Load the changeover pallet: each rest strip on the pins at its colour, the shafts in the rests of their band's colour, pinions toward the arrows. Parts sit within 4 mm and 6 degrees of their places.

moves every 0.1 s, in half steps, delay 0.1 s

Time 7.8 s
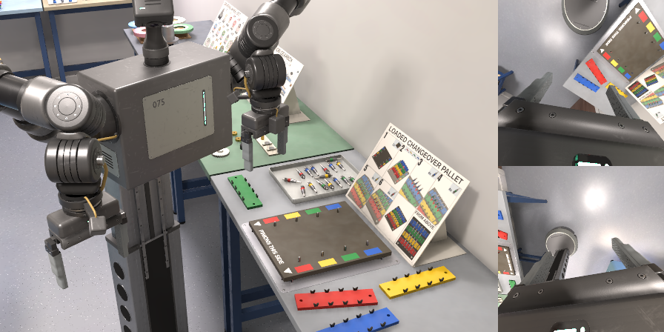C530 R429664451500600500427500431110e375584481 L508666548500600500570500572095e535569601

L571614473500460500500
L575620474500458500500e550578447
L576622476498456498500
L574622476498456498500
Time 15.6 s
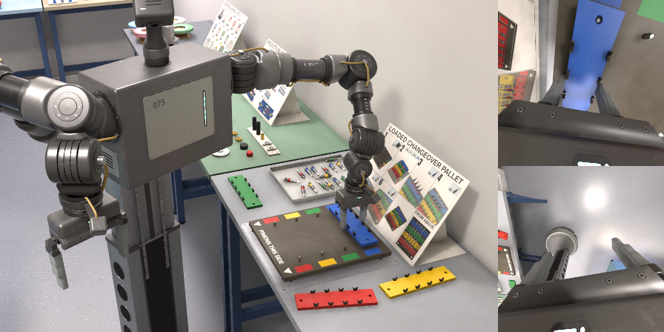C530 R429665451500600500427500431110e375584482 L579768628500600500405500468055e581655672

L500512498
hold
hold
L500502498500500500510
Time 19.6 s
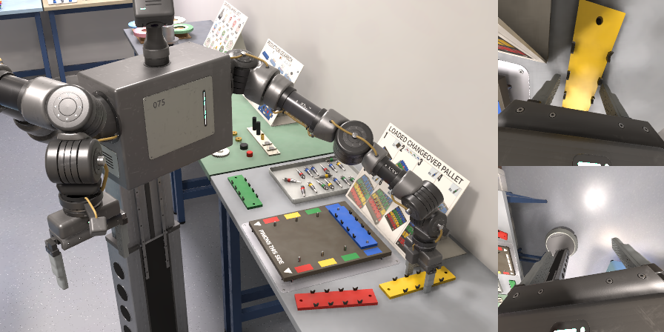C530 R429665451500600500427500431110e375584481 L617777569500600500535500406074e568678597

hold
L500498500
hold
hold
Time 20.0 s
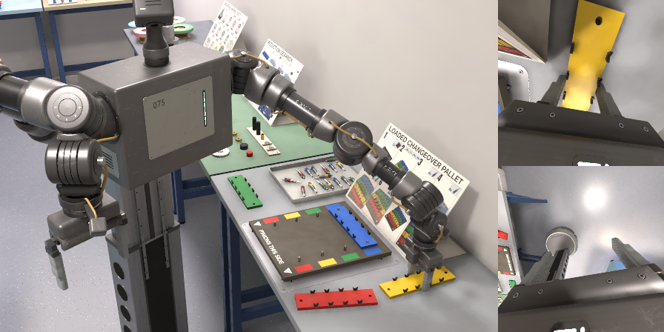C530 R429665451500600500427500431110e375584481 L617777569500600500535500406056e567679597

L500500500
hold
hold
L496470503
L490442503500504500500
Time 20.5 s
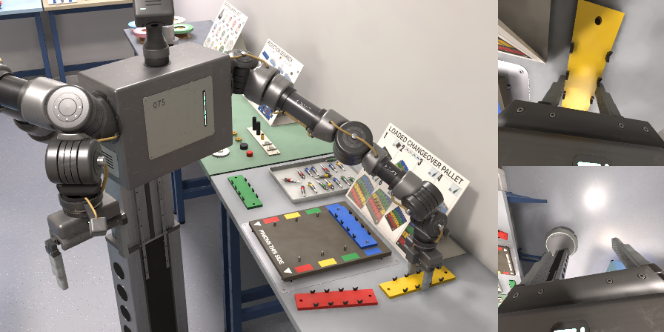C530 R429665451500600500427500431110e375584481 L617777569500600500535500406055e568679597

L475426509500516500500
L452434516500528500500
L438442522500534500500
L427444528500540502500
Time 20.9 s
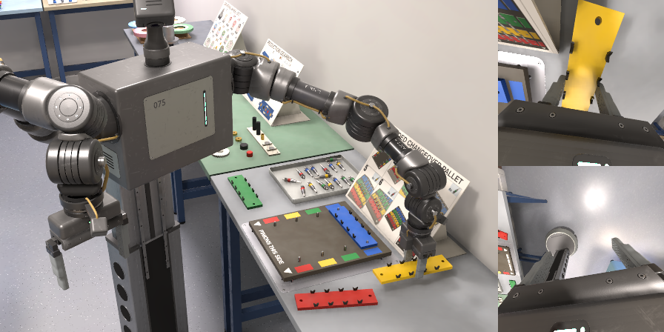C530 R430665451500600500427500431110e375584481 L611765571501600500524500403055e579668613

L406448538500550502500
L387450549500562502500
L375452563500572502500
L370456573500578502500
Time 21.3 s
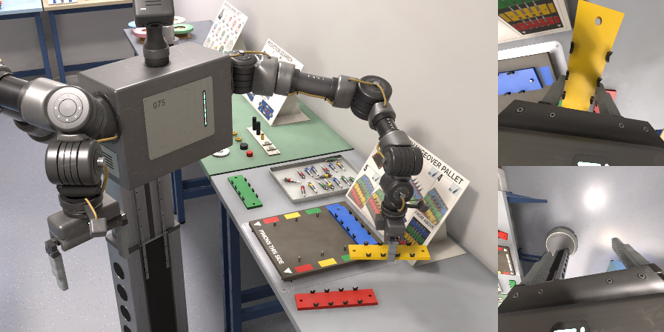C530 R430665451500600500427500431110e375584481 L593755578501600500489500401055e585660630

L369462582500580502500
L368466586501582504500e502480562
L373474589503582504500e500480546
L375482595502582502500e499486540
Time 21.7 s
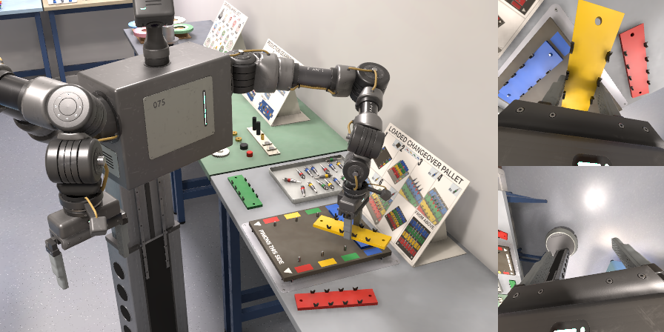C530 R429665451500600500427500431110e375584481 L569748593501600499440500420055e586656645

L386494598502578502500e500488530
L397504594502570502500e498500518
L427514572502552502500e497512510
L454520546502532502500
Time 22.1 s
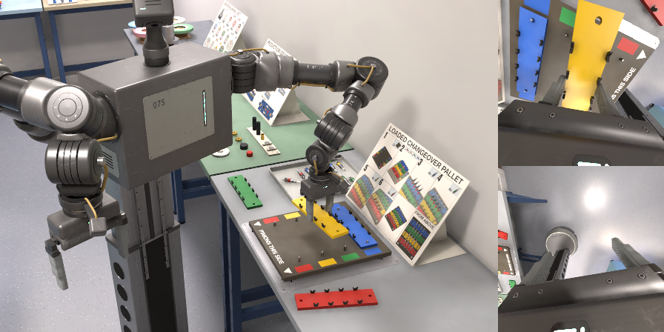C530 R429665451500600500427500431110e375584481 L548747611501600499409501458055e586654651

L481518523500514502500
L493510509
hold
L498500500
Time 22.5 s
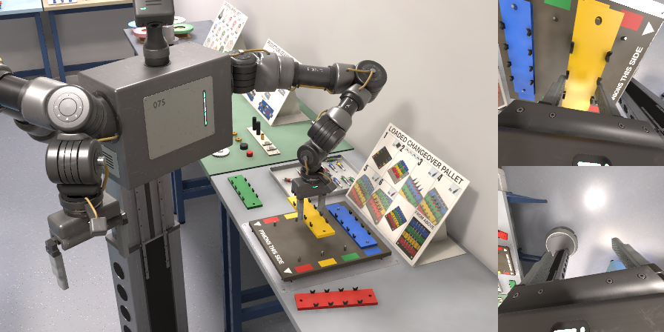C530 R430665451500600500427500431110e375584481 L544750615500600500406500467055e585657653

hold
hold
L500504500
L500528502
L500556502
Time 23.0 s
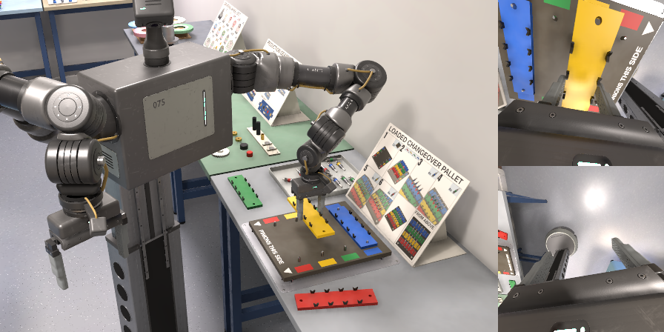C530 R429665451500600500427500431110e375584481 L544750615500600500406500467055e585657653

L501570504
L500568502500502500500
L500552502
L498534500
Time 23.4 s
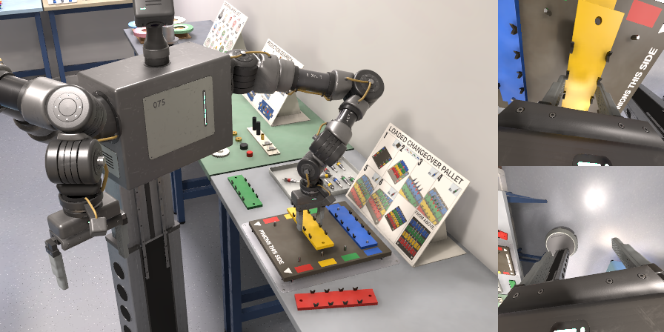C530 R430665451500600500427500431110e375584481 L544762615500600500406500467055e583665654

L498522500
L498520500
L500518500
L500514500
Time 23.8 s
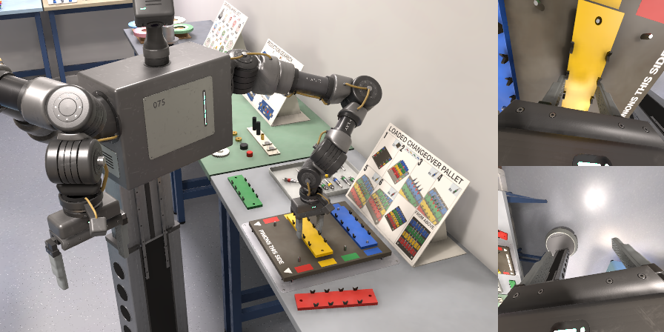C530 R429665451500600500427500431110e375584481 L544768615500600500405500468055e582669655

L500508500
hold
hold
L500502500500500500510
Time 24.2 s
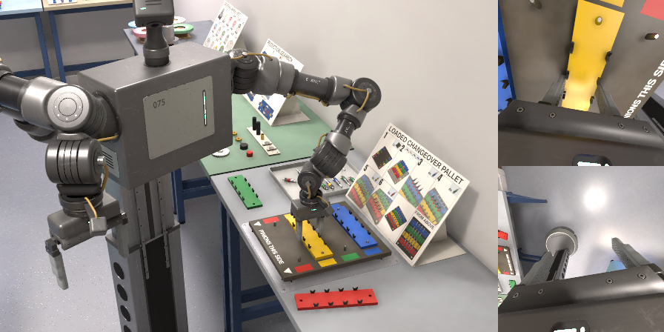C530 R429665451500600500427500431110e375584481 L544770615500600500405500468055e582670654

L500502500500500500509
hold
hold
L500496500
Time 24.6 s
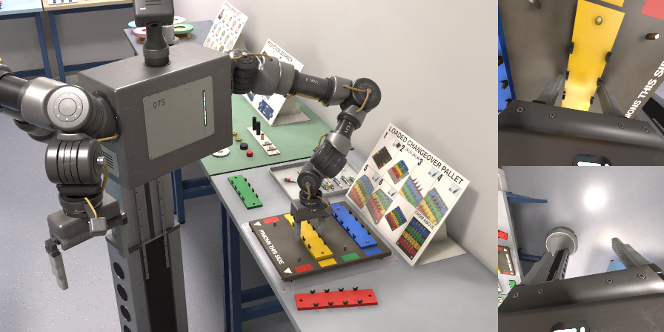C530 R429665451500600500427500431110e375584481 L544770615500600500405500468065e582670654

L500474500e507478495
L501450492500494500500
L508438455500472500500
L517442411500448500510
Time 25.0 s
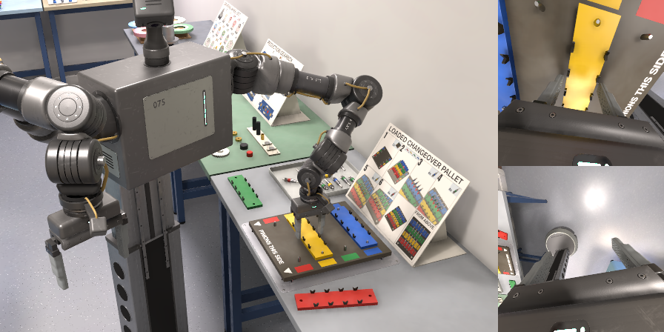C530 R429665451500600500427500431110e375584481 L544766615500600500406500467064e583667654

L522456378500428500500
L525470368502422500500
L527482365502420500500
L527490365500418500500
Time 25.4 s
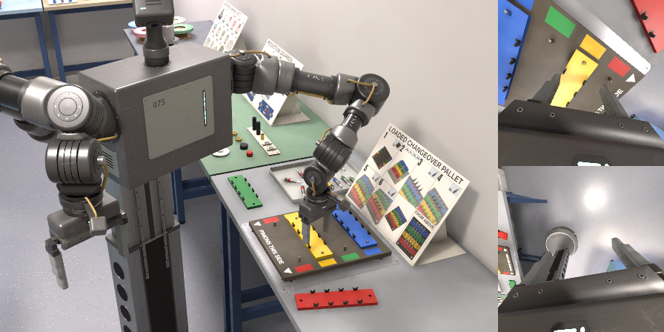C530 R429665451500600500427500431110e375584481 L548757595500600500427500432074e585662636

L525500368500418500500e481498398
L525508368500420500500e475504400
L524518378500426498500e470512409
L520528392498434498500
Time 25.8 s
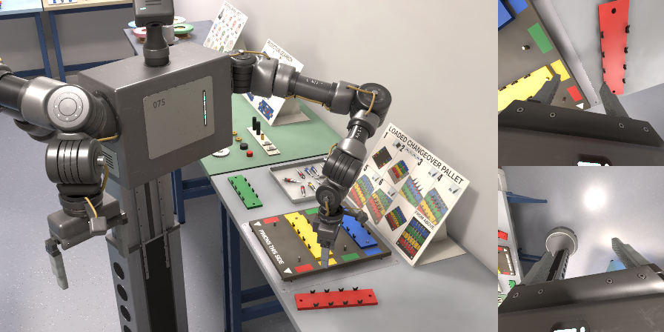C530 R429665451500600500427500431110e375584481 L553756570500600501473501404074e581661616

L514532424498454498500
L508532457500472500500
L504520483
hold
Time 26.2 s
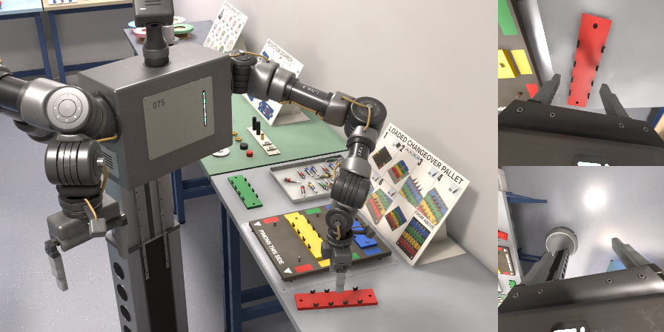C530 R429665451500600500427500431110e375584481 L556762553500600501506501400074e576666604

L500500502498500498500
L500500502
hold
hold
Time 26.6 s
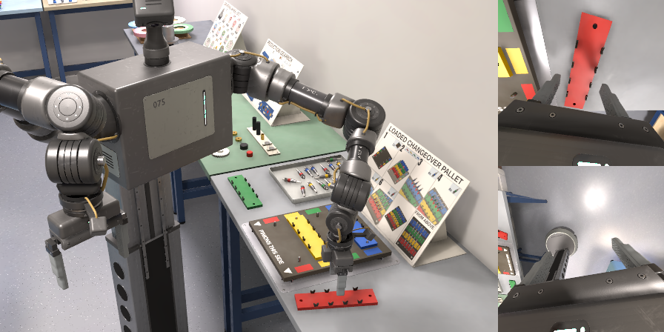C530 R429665451500600500427500431110e375584481 L556763553500600500508500400074e575667603

L502522500
L502542498
L502556498
L502552498
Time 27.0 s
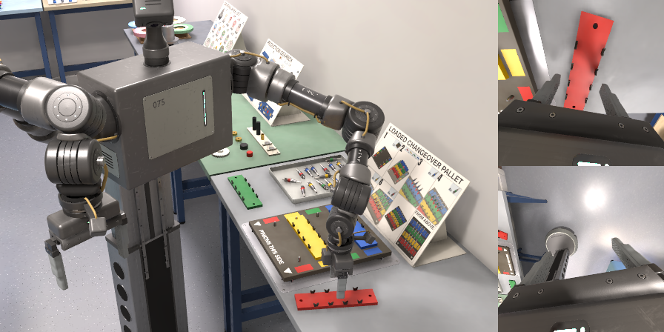C530 R429665451500600500427500431110e375584481 L556767553500600500508500400074e574669603

L500544500
L500532502
L500518500
L500510500
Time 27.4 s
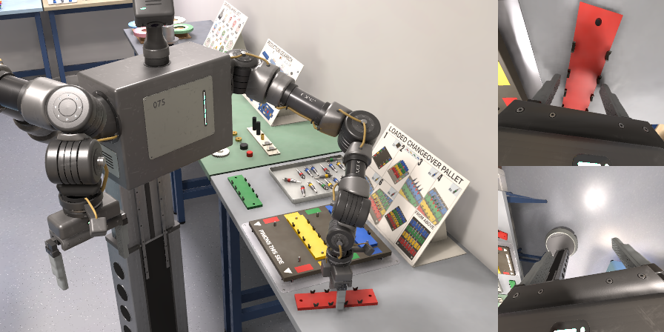C530 R429665451500600500427500431110e375584481 L556775552500600500508500400074e572675602

hold
hold
L500500500
L500500500500500500471
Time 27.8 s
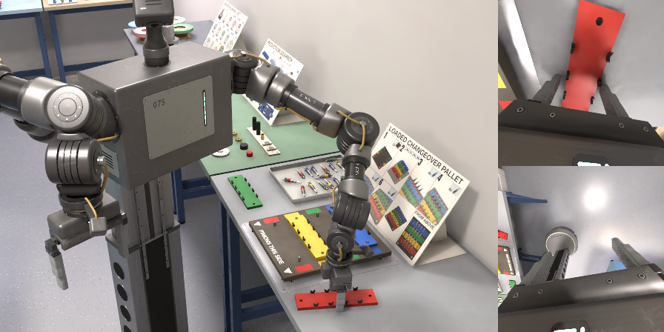C530 R429665451500600500427500431110e375584481 L556777552500600500508500400074e572675602

hold
hold
hold
hold
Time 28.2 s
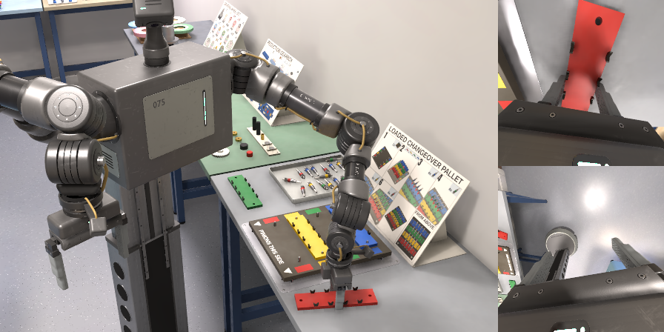C530 R429665451500600500427500431110e375584481 L556777552500600500508500400055e572675602

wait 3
L500472502
L500442502
L500408500
L498394500e523432503
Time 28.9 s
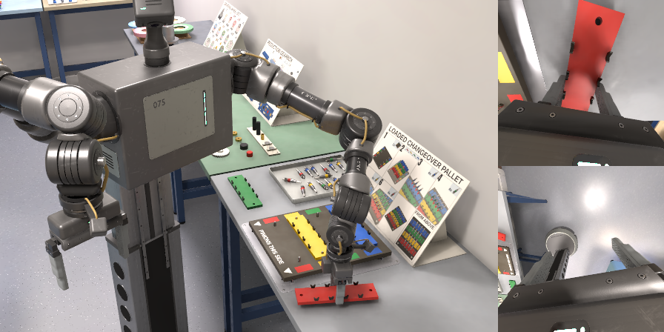C530 R430665451500600500427500431110e375584481 L556770552500600500508500400055e573673603

L500408500
L500438500
L500470500
hold
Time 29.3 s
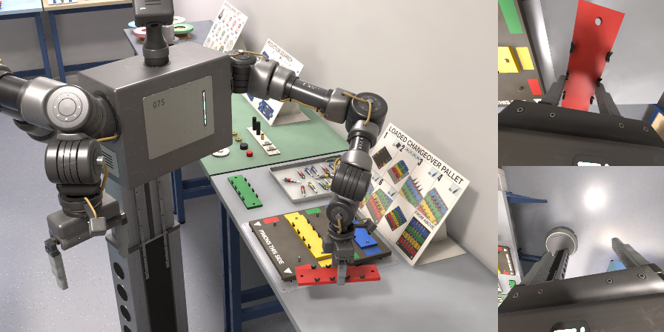C530 R429665451500600500427500431110e375584481 L556755553500600500508500400055e577662604

hold
hold
hold
B500500505
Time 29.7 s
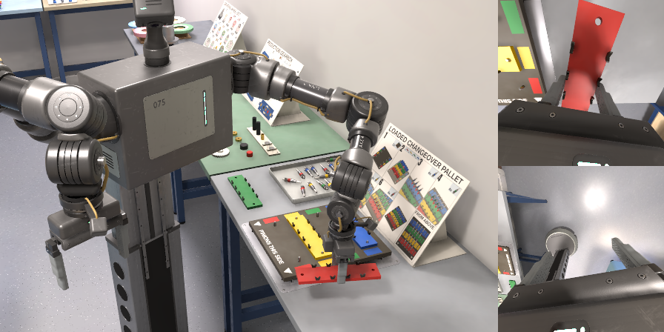C530 R430665451500600500427500431110e375584481 L556754552500600500508500400055e577661604

B500500518
R502500500 L502500502 B500500536
B500500552
R509498505 L505502505 B500500560
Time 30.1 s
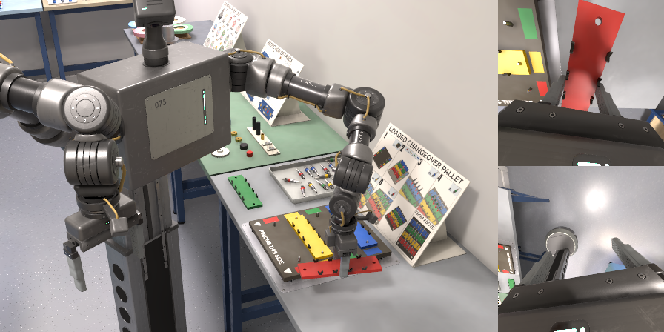C530 R440665451500600500432500426110e382584479 L560754561500600500515500401055e577661611

L503500506 B500500561
R503498504 B500500554
B500500541
R492500497 B500500522
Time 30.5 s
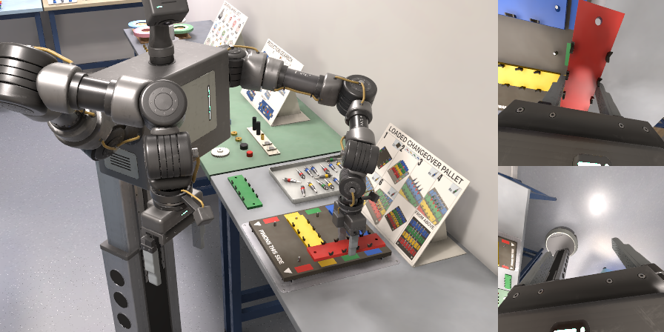C530 R468665455500600500446500416110e406584472 L567754584500600500531500405055e575661636

hold
R491502495 L497498494
hold
hold
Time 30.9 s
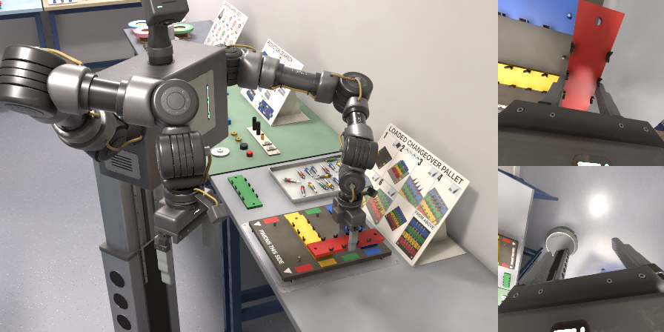C530 R470665455500600500448500415110e411584471 L567754586500600500533500406055e574661641

hold
L499498504500502500500
L487496508500514500500
L472492514500532500500
